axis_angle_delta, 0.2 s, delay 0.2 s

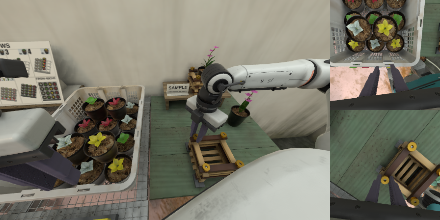R 317 -271 913, 0 0 -100, -99 -13 0, 24. L 300 119 1049, 0 0 -100, -24 -97 -1, 35. Base. Camera 144 -38 1305, 65 -33 -68, -45 -89 0

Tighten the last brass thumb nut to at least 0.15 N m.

right position: 0.0 0.0 0.0; rotation: 0.02 0.00 -1.00 7.2; gripper: 3.9
left position: 0.0 0.0 0.0
base: 0.0 0.0 0.0
